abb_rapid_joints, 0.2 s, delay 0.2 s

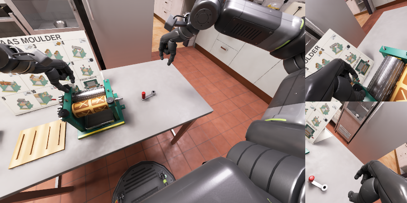R joints 139 64 -112 112 89 -68 40, 503 -277 1011, -1 0 -100, 99 16 0, 21, tips 15 22 124, 15 72 125, 6 44 74, -10 40 66, -21 39 59. L joints 127 44 -110 106 87 -54 39, 542 134 959, -1 0 -100, -90 44 1, 22, tips 18 -19 125, 15 -70 125, 7 -43 74, -10 -40 66, -21 -39 59. Torso joints 191. Base. Camera 140 -36 1265, 53 -29 -80, -40 -91 6
T_ROB_R: MoveAbsJ [138.6,63.9,-111.5,111.7,88.6,-68.2,39.6], vmax, fine, tool0;
T_ROB_R: g_MoveTo 20.6;
T_ROB_R: Set_thumb [14.7,22.0,124.2];
T_ROB_R: Set_index [15.2,71.5,125.3];
T_ROB_R: Set_middle [6.2,43.5,74.0];
T_ROB_R: Set_ring [-10.2,40.0,65.7];
T_ROB_R: Set_little [-21.1,39.4,59.2];
T_ROB_L: MoveAbsJ [127.1,44.4,-110.3,105.8,87.3,-54.4,39.0], vmax, fine, tool0;
T_ROB_L: g_MoveTo 22.4;
T_ROB_L: Set_thumb [17.6,-19.1,124.9];
T_ROB_L: Set_index [15.3,-70.0,125.2];
T_ROB_L: Set_middle [6.7,-43.2,74.1];
T_ROB_L: Set_ring [-9.7,-39.9,65.9];
T_ROB_L: Set_little [-21.0,-38.7,59.4];
Set_torso [190.7];
Set_base [0.0,0.0,0.0];

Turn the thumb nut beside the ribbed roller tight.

T_ROB_R: MoveAbsJ [138.6,64.0,-111.5,111.7,88.6,-68.2,39.5], vmax, fine, tool0;
T_ROB_R: g_MoveTo 20.5;
T_ROB_R: Set_thumb [14.7,21.5,124.8];
T_ROB_R: Set_index [15.1,71.2,125.3];
T_ROB_R: Set_middle [6.1,43.6,74.2];
T_ROB_R: Set_ring [-10.4,40.1,65.9];
T_ROB_R: Set_little [-20.8,39.3,59.1];
T_ROB_L: MoveAbsJ [128.3,49.3,-110.2,111.1,86.1,-55.5,39.6], vmax, fine, tool0;
T_ROB_L: g_MoveTo 17.8;
T_ROB_L: Set_thumb [14.4,-24.5,124.2];
T_ROB_L: Set_index [15.2,-70.4,125.3];
T_ROB_L: Set_middle [6.6,-43.2,74.2];
T_ROB_L: Set_ring [-9.8,-39.8,65.9];
T_ROB_L: Set_little [-20.7,-38.7,59.4];
